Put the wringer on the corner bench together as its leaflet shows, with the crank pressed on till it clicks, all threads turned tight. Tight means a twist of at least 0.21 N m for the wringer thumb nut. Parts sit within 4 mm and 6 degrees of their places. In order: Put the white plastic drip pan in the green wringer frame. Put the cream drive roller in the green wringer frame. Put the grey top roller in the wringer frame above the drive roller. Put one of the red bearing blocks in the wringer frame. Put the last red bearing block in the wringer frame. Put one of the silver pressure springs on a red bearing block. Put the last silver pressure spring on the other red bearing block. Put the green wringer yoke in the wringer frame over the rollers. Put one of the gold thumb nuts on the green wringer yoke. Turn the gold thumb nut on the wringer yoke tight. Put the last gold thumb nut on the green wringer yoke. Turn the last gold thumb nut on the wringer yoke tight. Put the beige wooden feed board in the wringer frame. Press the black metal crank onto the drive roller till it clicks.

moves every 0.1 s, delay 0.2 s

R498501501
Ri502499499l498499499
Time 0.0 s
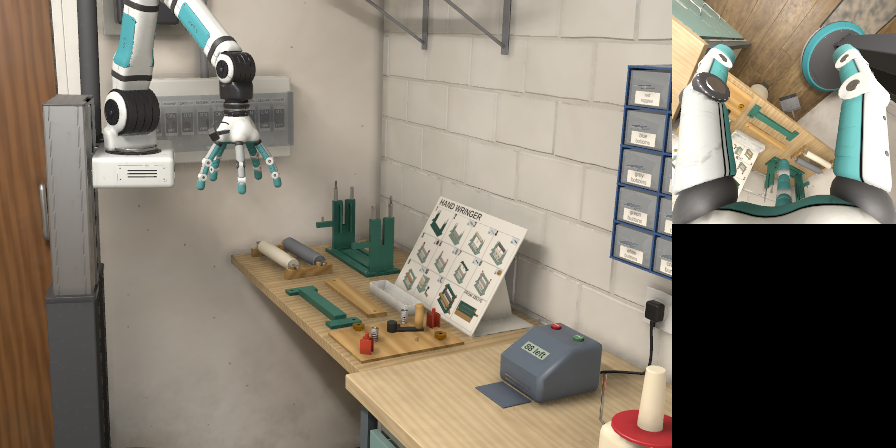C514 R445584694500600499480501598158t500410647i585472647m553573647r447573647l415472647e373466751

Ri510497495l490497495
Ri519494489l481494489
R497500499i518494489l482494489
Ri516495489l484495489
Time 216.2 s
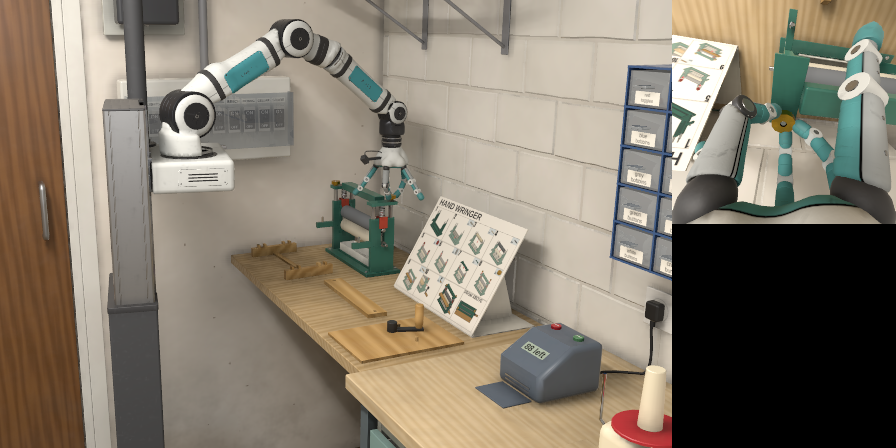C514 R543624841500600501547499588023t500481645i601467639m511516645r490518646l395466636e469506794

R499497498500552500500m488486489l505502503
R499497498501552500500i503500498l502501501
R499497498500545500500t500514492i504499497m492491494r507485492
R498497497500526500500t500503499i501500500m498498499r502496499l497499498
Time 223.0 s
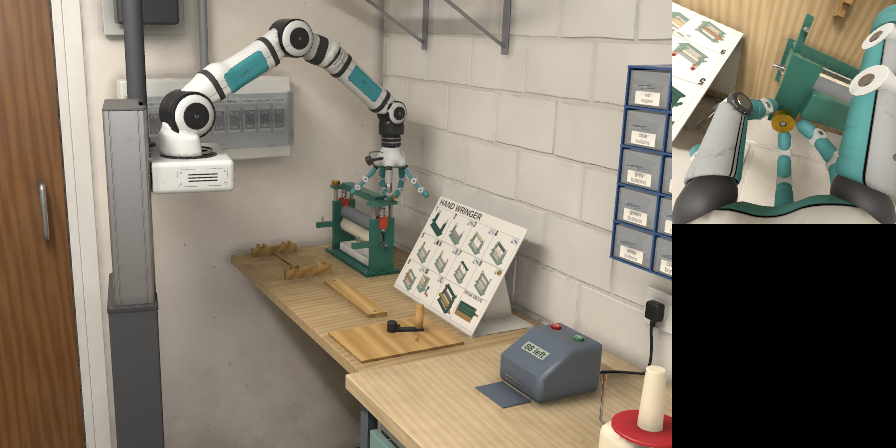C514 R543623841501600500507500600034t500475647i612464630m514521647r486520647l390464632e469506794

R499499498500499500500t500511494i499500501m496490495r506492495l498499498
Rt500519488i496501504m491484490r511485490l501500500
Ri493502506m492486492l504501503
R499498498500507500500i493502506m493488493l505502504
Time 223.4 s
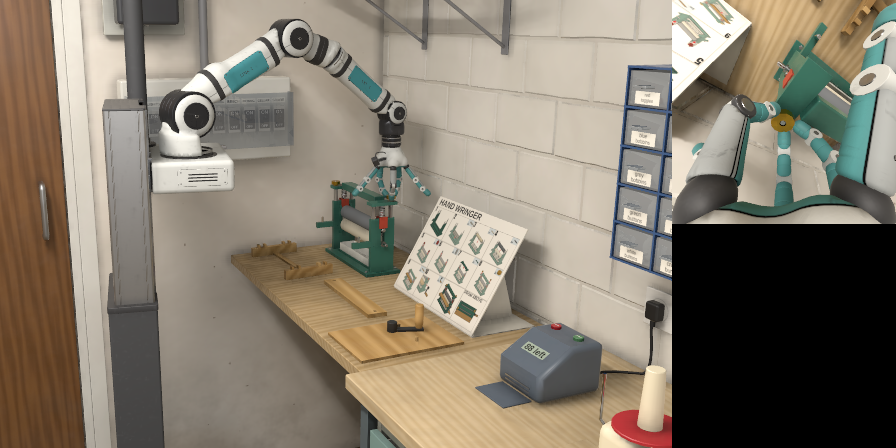C514 R543624841501600500493500600024t500480645i612464630m510517645r488518646l392465633e469506794

R499498498500526500500t500517490i494502505r509485491l503501503
R499498498500544500500i494502505l501501501
R499498498501551500500t500520488m491487491r509482489
R499498498501552500500t500523485i496501503m489484489r511479486l501500501
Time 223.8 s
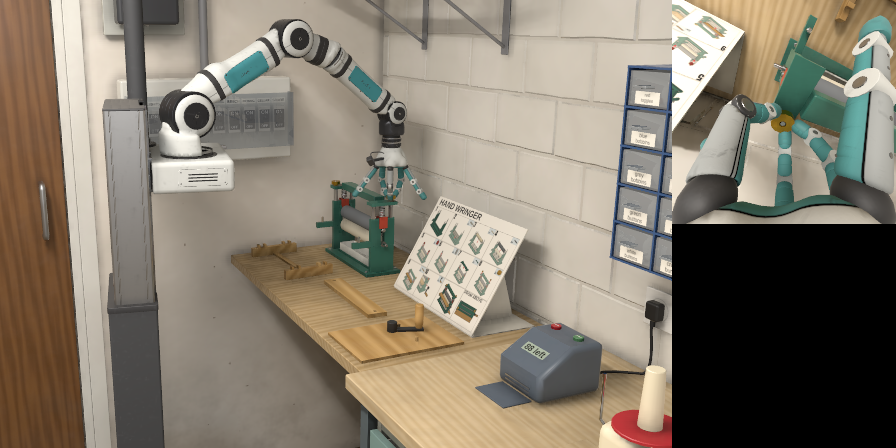C514 R543624841501600500520500598023t500481645i604466637m510515645r489518645l399467639e469506794

R499498498500552500500t500524484m488484488r512478485
R499498498500552500500t500523485
R498498497501552500500r511478486
R498498497501551500500t500519488i501500499m490486491r510481489
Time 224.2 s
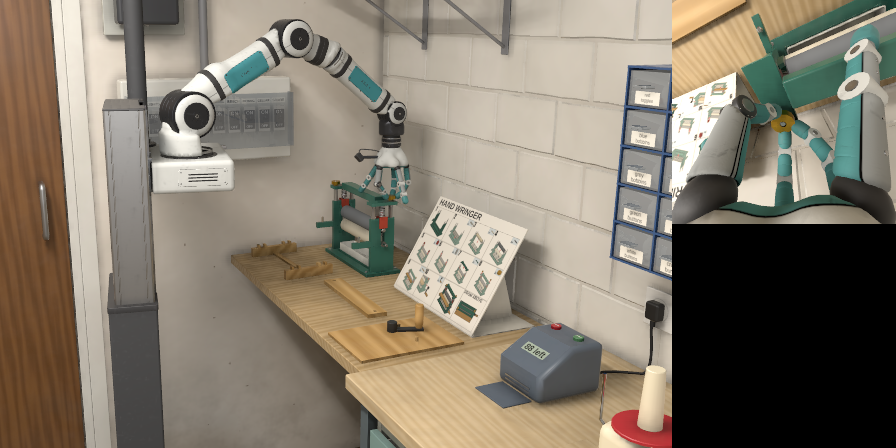C514 R543624842501600500584499554022t500482645i600467640m509516645r489518645l401468640e469507794

R498498497500535501500t500508496i500501500m496494497r504492496
R498498497500514501500t500499500i501500500m499500500r500499500l499500500
R498498497500503500500m500500499r499500500
R498498498500498500500t500499499m499500499
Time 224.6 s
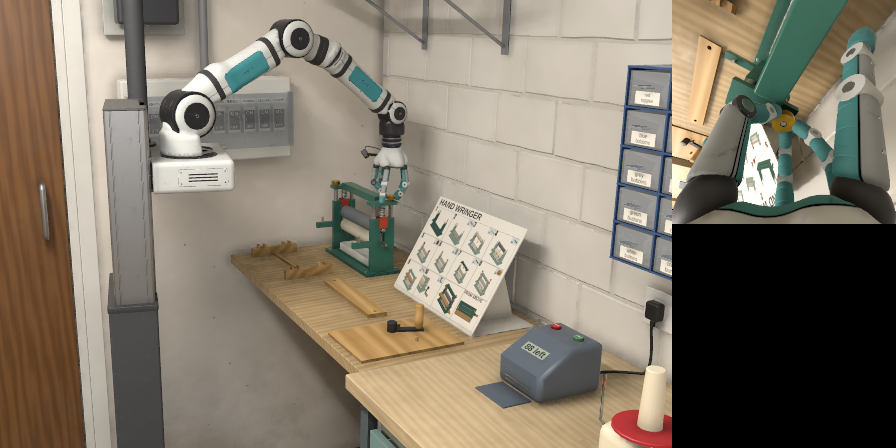C514 R543624841501600500600499497024t500481645i598468641m510516645r489518646l402468641e469506794

R498499498500482500500i501499499m499500499r499500499
R498499498500461500500t500498500m500501499r498501499l501500501
R499499498500451500500t500496500i499500501m501502499r497502499
R499499499499449500500m502501499l500500501
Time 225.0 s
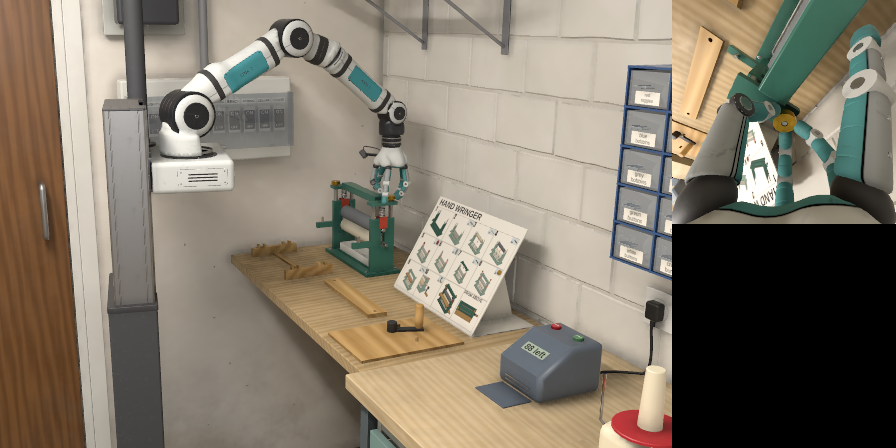C514 R543624841501600501599499516028t500479645i600467640m511519646r488520646l401468641e469506794

R499499499499448499500t500498500i501500500r499501500
R499499499500448499500i503499498m502501500l496499497
R499499499500449500500t500500502i513497489m502499502r500499502l485495488
R499499498500449500500t500501502m501498502r500498502
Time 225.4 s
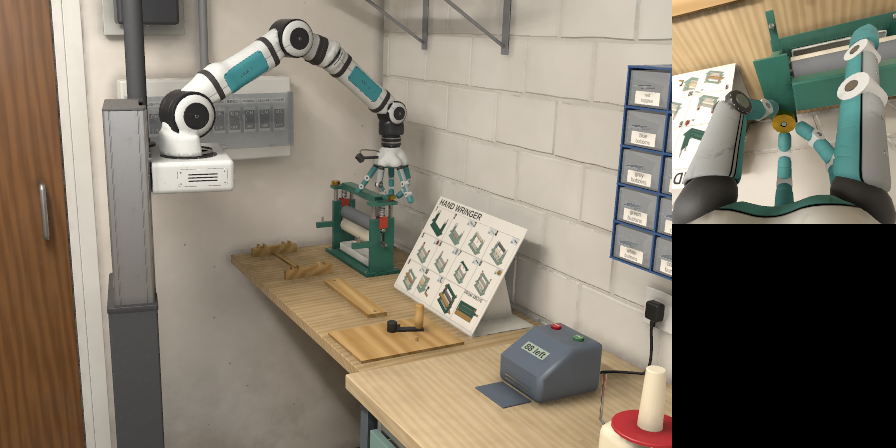C514 R543624841501600500557499582033t500476645i600467640m512521645r486521645l402468641e469506794

R499499498500458500500t500502501i510497491r501497501
R499498499500479500500t500504500m498496500r503495500
R499499499500494500500t500503499m500496499r502497499
Rt500512494i502499498m495489494r507490494l501500500
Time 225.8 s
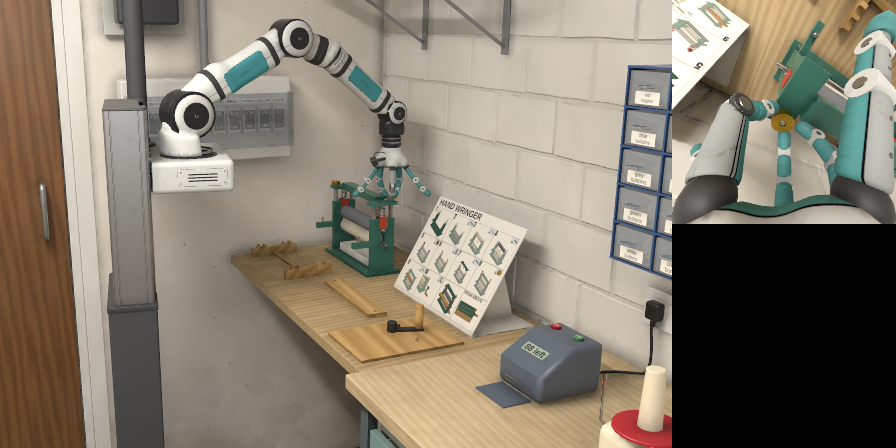C514 R543624841501600501494499600031t500477646i609465633m512521647r486520647l389464631e469506794

R499499498500511500500t500521488i499500501m491483490r511484489l504501503
R499499498500532500500t500521487i496502504r511484489l506502505
R499498498500546500500t500515491i494502505m494491494r508486491l506502505
R499498498500551500500t500517490i494502504m492489493r508484490
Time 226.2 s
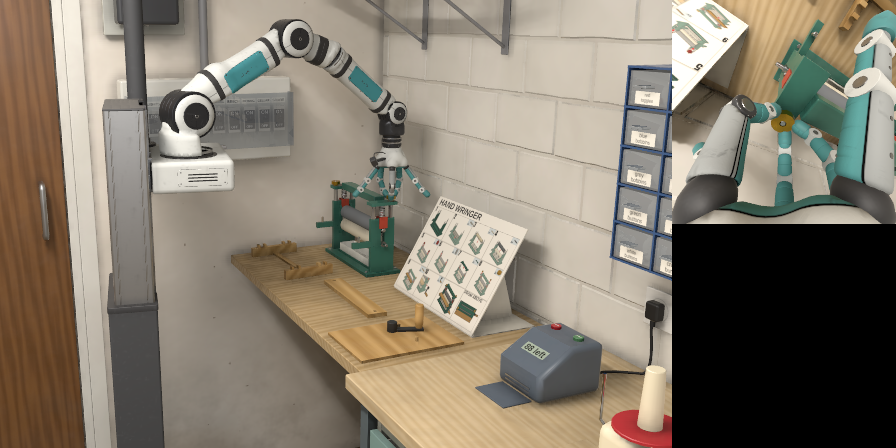C514 R543624841500600501506499600023t500481645i607465634m510516644r489518646l394465635e469507794

R499498498500552500500t500520488i495501503m490487491r509481488l502501501
R498498498501552500500t500522486i497501502m489485490r510479487l501501501
R498498498501551500500i494502504l501501501
R499498498500551500500i494502504l503501502
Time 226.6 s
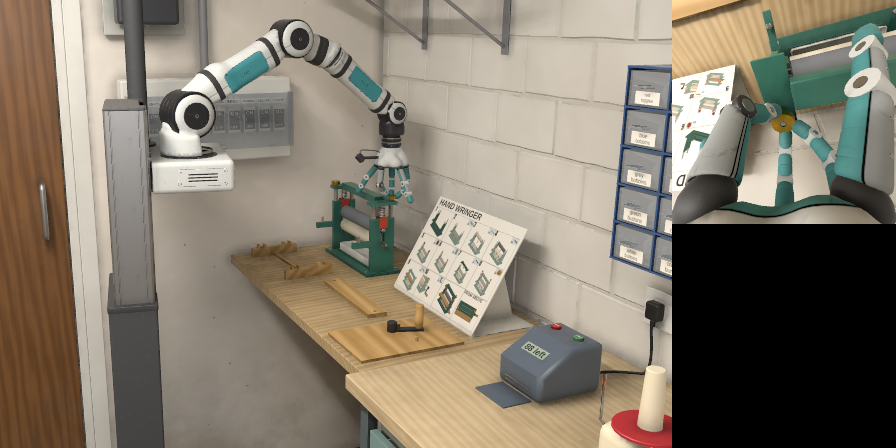C514 R543624841501600500575499566022t500482645i600467639m510516645r490518646l399467639e469507794

R498498498500548501500t500516491i497501502m491489493r508484491l502500501
R498498497500530500500t500506497i501501500m497496498r503494497l500500499
R498498497500511500500t500499500i504499497m500500499r499500500l497499498
Ri503499498m500501500r499500500
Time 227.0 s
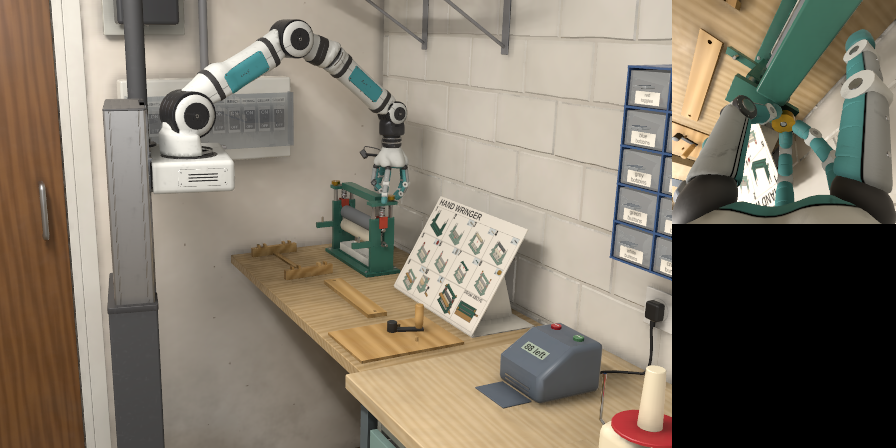C514 R543624841501600500600499500023t500482645i597468642m510516645r490518646l402468641e469507794

R498498498500496500500t500499499i502499498r499500499l499500500
R499499498500477500500i503499498m499500499r499500499
R499499498500457500500t500497500i505498497m500502499r498501499
R499499498500449500500t500496500i503499498m502502499r497502500
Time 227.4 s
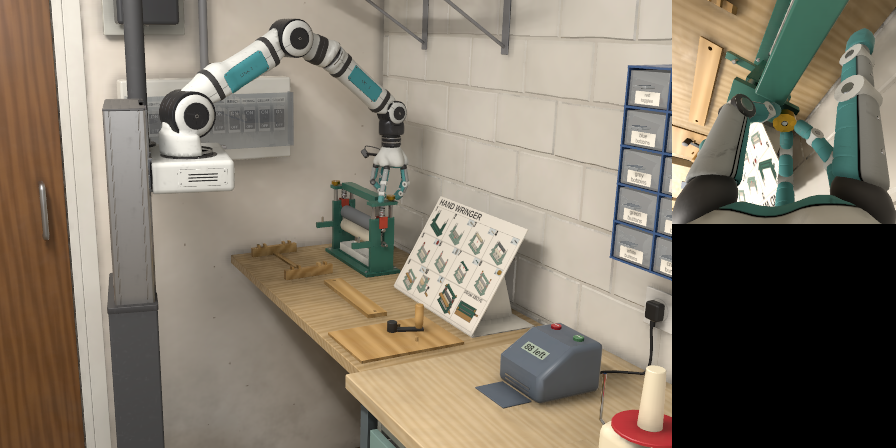C514 R543623841501600500600499503028t500480645i598468641m512519646r489521646l399467639e469506794

R499499499500449500500i504499497m503501499
R499499499499449500500
R499498499499448499500t500497502i512496490m504502502r498500501l489496491
R499498499500448499500t500501502m501499502r500497501l488496489
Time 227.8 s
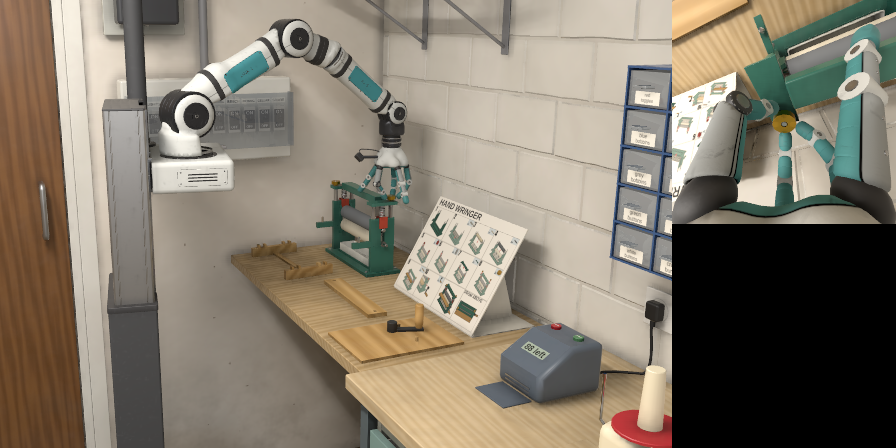C514 R543624841500600501570499571034t500476645i601467639m513521645r486522646l399468640e469506794

R499499499500449500500r501496501
R499499498500463500500t500504500m498497500r502496500
R499499498500484500500t500504500m497496500r503496500
R499499498500496500500i501500499m499495500
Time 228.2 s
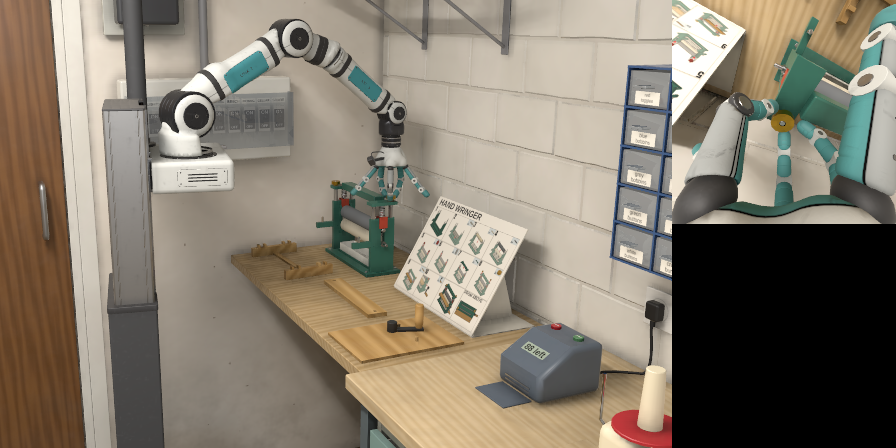C514 R543624841501600500501500600033t500476647i612463630m514522647r486520647l391465633e469506794

Rt500501500m502499500r501499500
Rt500512494i499501501m497492496r507490494l498499498
R499499499500514500500t500518489i495502504m494488492r510486490l501500501
R499499499500536500500t500513492i493502506m496491495r508488492l505501504
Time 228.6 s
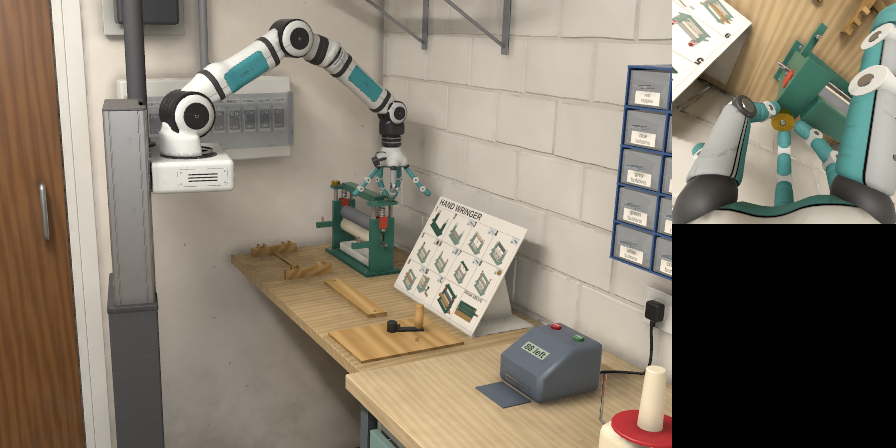C514 R543623841501600500493500600028t500479647i611464630m511519646r487518647l391465633e469506794

R499499499500548500500t500513493i493502505m495493496r506487493l506502504
R498498498501551500500t500516491i496501503m493492495r507484491l505502504
R498498498501552500500t500521487i497501502m490488492r510480488l505502504
R499498498501552500500r510479487l506502504
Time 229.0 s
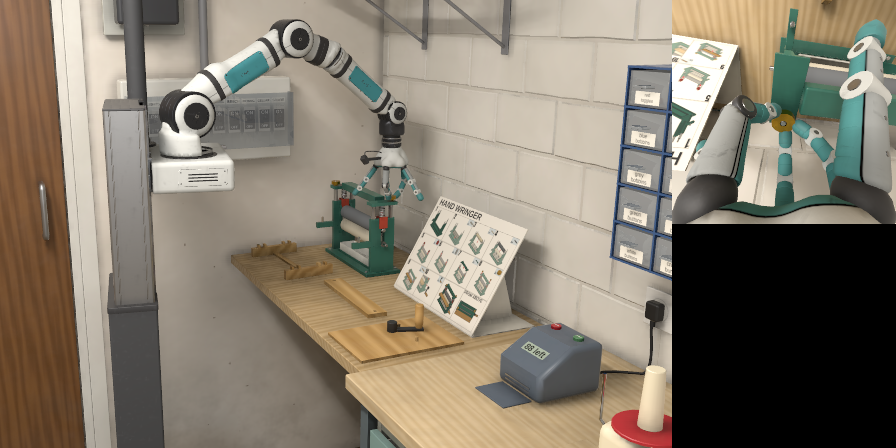C514 R543624841501600500546500589023t500481645i602467638m511516645r489518646l397466638e469507794

R499498498500551500500t500520488r510479488l503501502
R499498498500551501500t500519489r509480488
R499498498500545500500t500513493m494492495r506486493l499500500
R498498497500526500500t500503498i501500500m498498499r502496498
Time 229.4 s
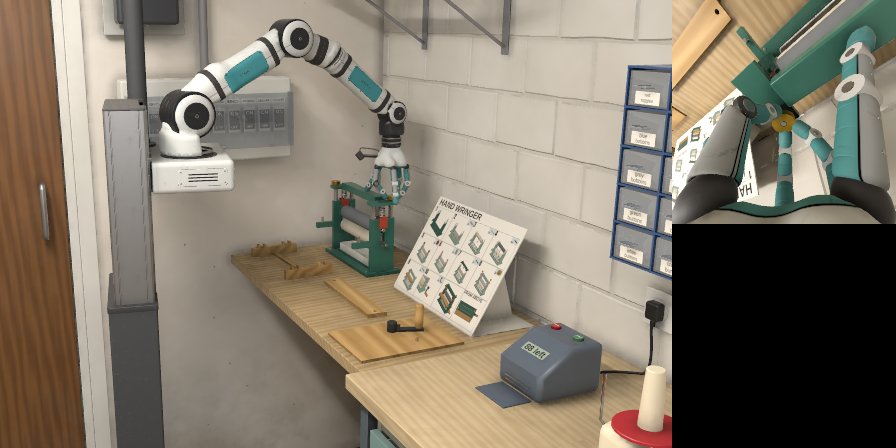C514 R543624841501600500596499529023t500482645i598467641m510517645r489518646l402468641e469506794

R498498497500508500500t500500499i501499499m500501500r499500500
Rt500499500r499500500
R498499498500493500500m500500499
R499499498500473500500t500499499m500500499r499500499
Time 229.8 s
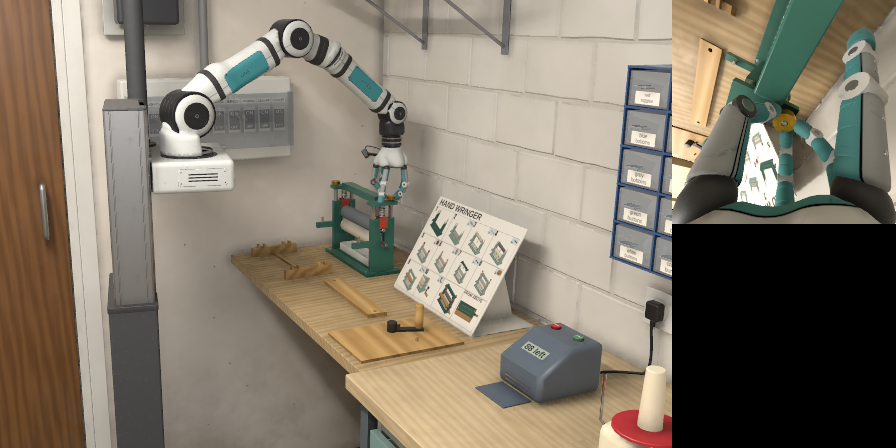C514 R543624841501600500600499496026t500480646i598467641m512518646r489520647l401468641e469506794

R499499498500455500500t500496499m501502499r497502499
R499499499500449500500t500493500i506498496m504504500r496504499l494498496
R499499499500448500500t500494501i510497492m505504500r496503500l490497492
R499499499500448499500i510498492m504503501l490497492
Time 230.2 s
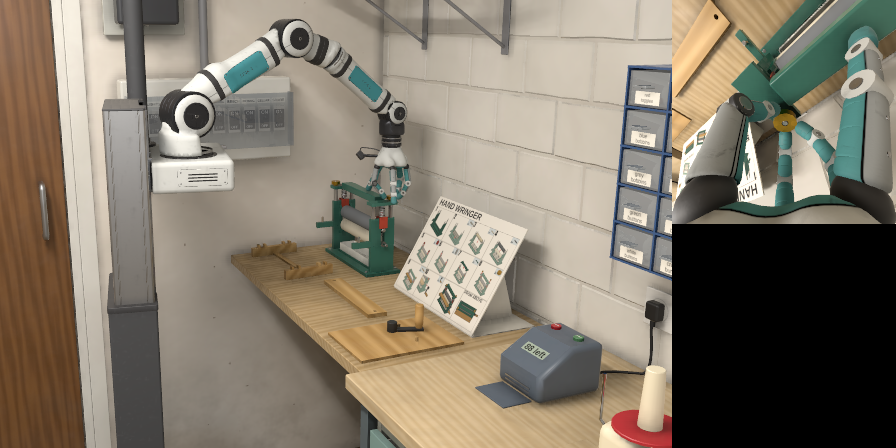C514 R543624841500600500591499542031t500478645i599467640m512521645r488521646l401468641e469506794

R499498499500449499500t500499501i509498492m502500501r499499500l490496491
R499498499499449500500t500503501m498496501r501496500
R499499499499450500500m496493501
R499499499500466500500t500504500m498497500r502497500
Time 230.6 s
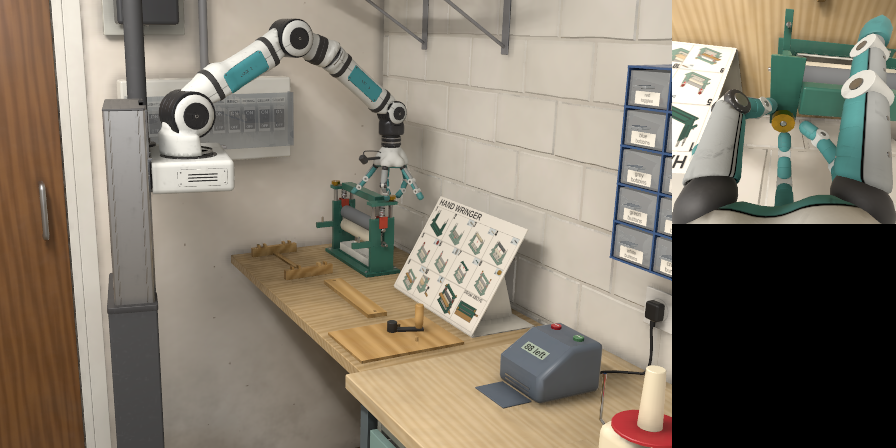C514 R543623841501600501533499594039t500473646i607465634m517523646r484522646l390464632e469506794

R499499498500487500500t500505500m498496500r502497500
R499499497m499495500r502497501
R499499498500502500500t500501500m501497500r501500500
R499499499501518500500t500508495i502499498m498492496r504494496l503501503
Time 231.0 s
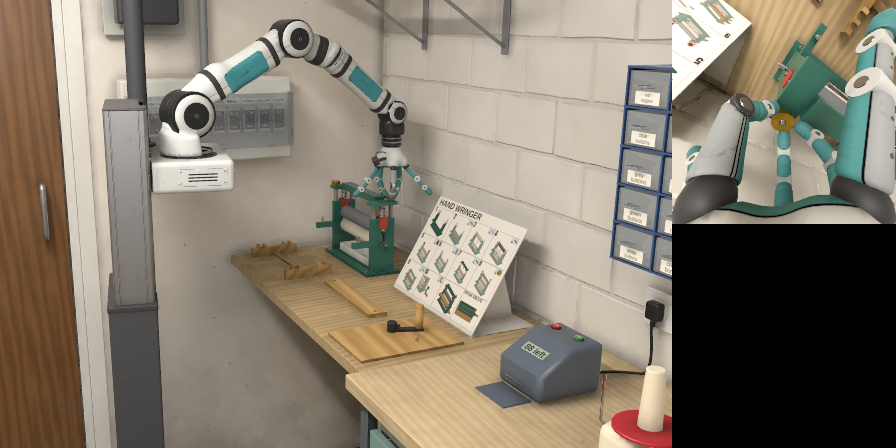C514 R543624841500600500493500600029t500478647i609464632m511520646r486518646l387463629e469507794

R499499499501539500500t500514491i498501502m495490493r507489492l506502505
R499499498500549500500t500512493i495502504m495492494r505490494
R499498498500551500500t500516491i494502505m492489493r507486492l506502505
R499497498500552500500t500524484i495502504m487483487r512479486l506502505
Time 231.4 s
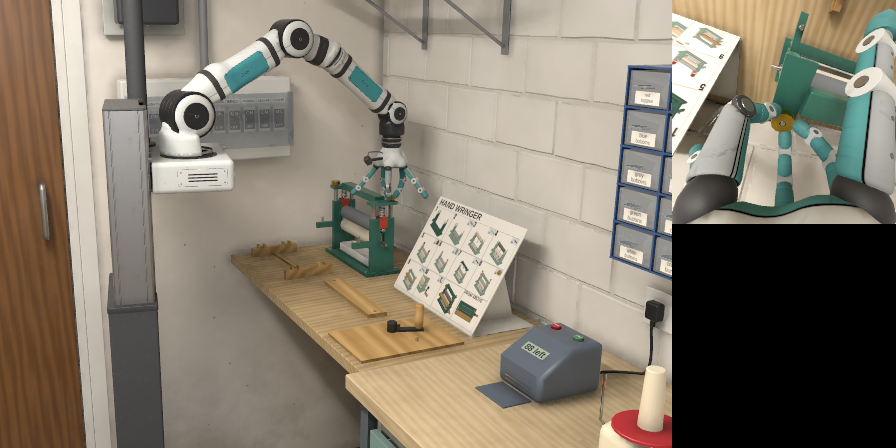C514 R543624841500600501532499595023t500481645i608465633m511515645r489518645l391464632e469507794

R499498498500552500500t500525482i494502504m486481485r513477484l506502505
R499498498501552500500t500525483i496501503r513476484l506502504
R499497497501551500500t500524483i496501503r512476484l506502504
R499497497500542500500t500514492i499501501m492489493r507486492l502501501
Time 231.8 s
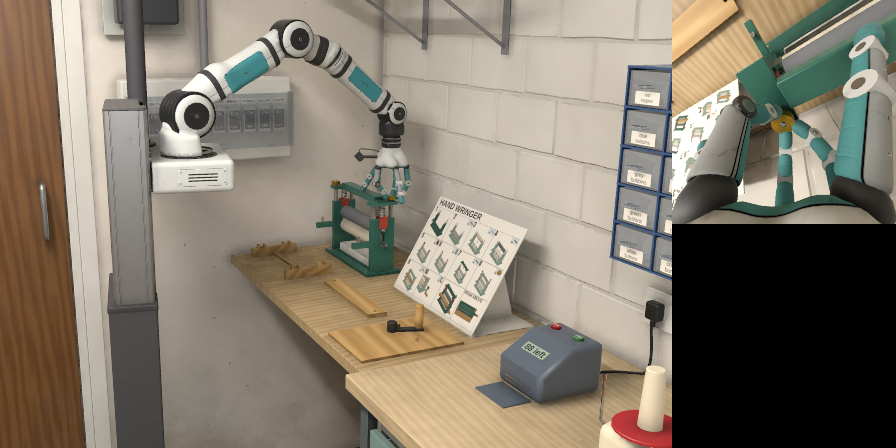C514 R543624842501600500590499543022t500482644i601467639m510515644r490519645l398467638e469507794

R498497497500522500500t500501499i501500499m499499499r500498499l497499498
Rt500499500m500501500r499500500
Ri504499497r499500500
R499498498500489500500t500500499i502499498m499500499
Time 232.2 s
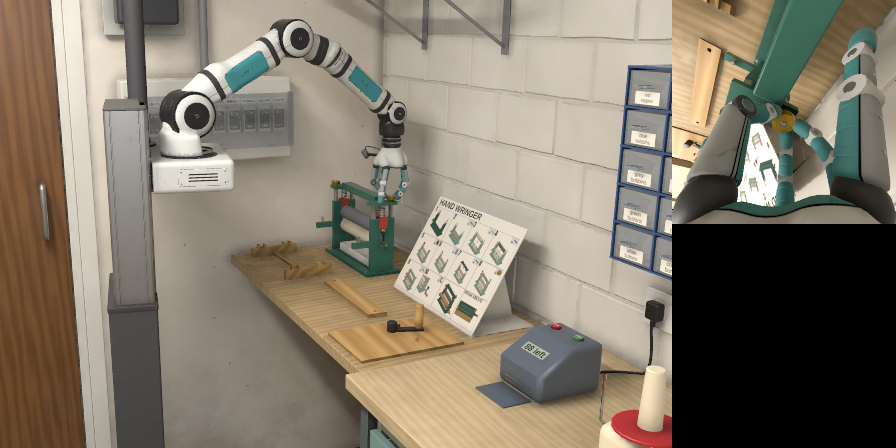C514 R543624841501600500600499496025t500481645i599468641m512516645r490520645l400467639e469506794

R499499498500468500500t500499500m499500499r499500500
R499499498500453500500t500497500m500502499r498502500
R499499499499449500500t500497500i504499497m501501499
R499499499499448500500r499501500
